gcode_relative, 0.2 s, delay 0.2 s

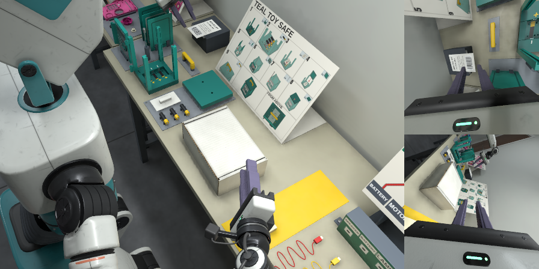R 414 -271 1010, 55 81 -21, 37 -1 93, 26. L 659 438 919, 39 0 -92, -92 1 -39, 35. Base. Camera 57 -634 1770, 33 53 -78, 85 -52 1

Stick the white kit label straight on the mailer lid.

T2 G91 G1 X9.1 Y-1.1 Z-18.2 A-0.2 B-0.2 C-0.4 S34.9
